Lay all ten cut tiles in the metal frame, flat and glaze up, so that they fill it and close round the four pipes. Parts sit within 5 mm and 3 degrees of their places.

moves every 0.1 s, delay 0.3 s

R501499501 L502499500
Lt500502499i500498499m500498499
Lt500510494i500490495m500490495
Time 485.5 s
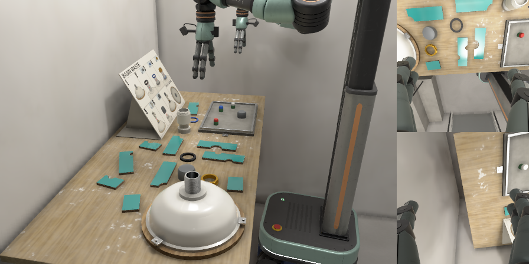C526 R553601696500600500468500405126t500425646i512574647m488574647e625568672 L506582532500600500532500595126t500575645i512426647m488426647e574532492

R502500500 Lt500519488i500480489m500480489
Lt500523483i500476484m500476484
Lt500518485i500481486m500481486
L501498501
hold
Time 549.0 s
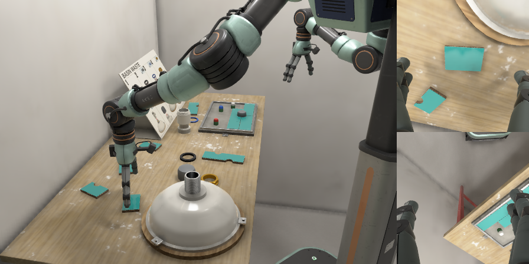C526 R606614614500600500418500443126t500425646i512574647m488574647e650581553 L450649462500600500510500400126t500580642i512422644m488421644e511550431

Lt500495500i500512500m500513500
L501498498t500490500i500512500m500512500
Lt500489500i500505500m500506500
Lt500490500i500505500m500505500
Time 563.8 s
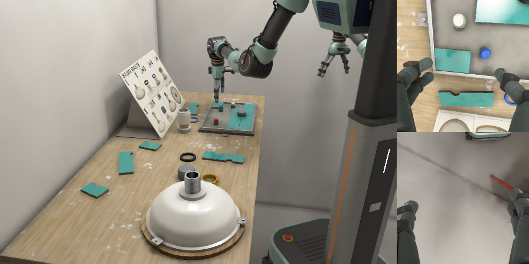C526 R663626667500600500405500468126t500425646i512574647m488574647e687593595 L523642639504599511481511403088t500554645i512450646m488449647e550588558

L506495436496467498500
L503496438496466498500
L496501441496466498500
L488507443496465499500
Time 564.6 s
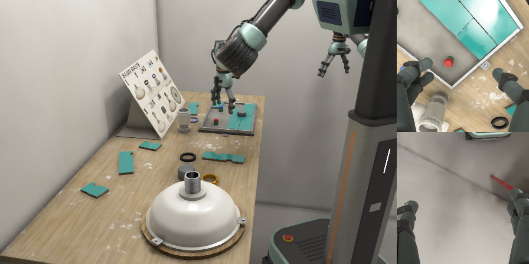C526 R663626666500600500405500468126t500425646i512574647m488574647e687593596 L524639587501600504555503416086t500552645i512450646m488449647e526563507

L463524452499479501500
L460523453499488501500
L454518459
L447511467500499500500
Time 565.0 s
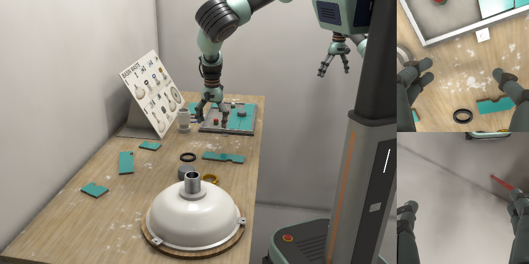C526 R663626667500600500405500468126t500425646i512574647m488574647e687593596 L509649565500600500589500454086t500552645i512450646m488449647e511535506

L441501482
L437492495
L440487504500500501500
L441485506
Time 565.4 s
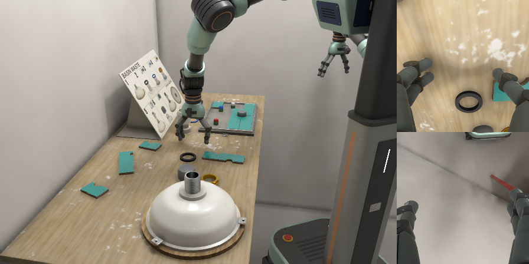C526 R663626666500600500405500468126t500425646i512574647m488574647e687593596 L492656550500600500591500460086t500552645i512450646m488449647e511534506

L447486506
L453487505
L471492502
hold
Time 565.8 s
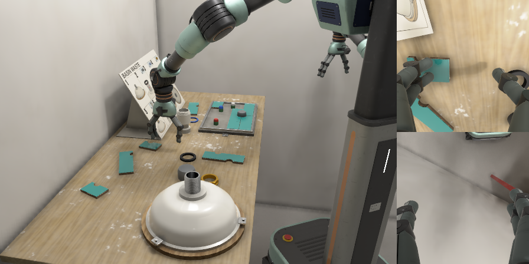C526 R663626667500600500405500468126t500425646i512574647m488574647e687593596 L463651551500600500592500460086t500552645i512450646m488449647e512546512

L499498499
hold
L501499500
L501510499
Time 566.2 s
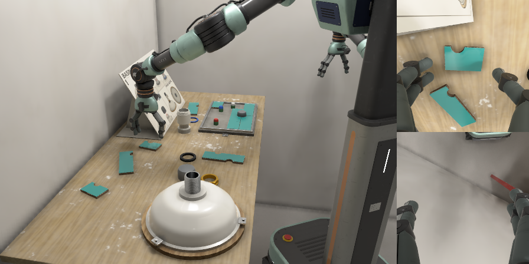C526 R663626667500600500405500468126t500425646i512574647m488574647e687593596 L452649552500600500591500460086t500552645i512450646m488449647e513551517

L502524499
L503529499500499500500
L502525500
L502514499
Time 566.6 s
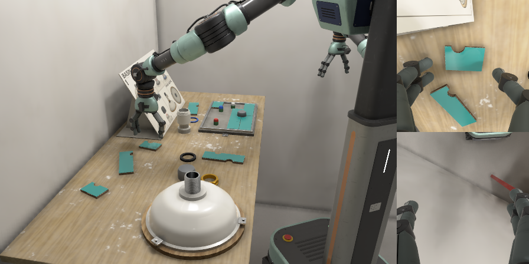C526 R663626666500600500405500468126t500425646i512574647m488574647e687593595 L452650551499600500591501460086t500552645i512450646m488449647e513552518

L502505499
hold
hold
L501500499t500499500i500503500m500503500
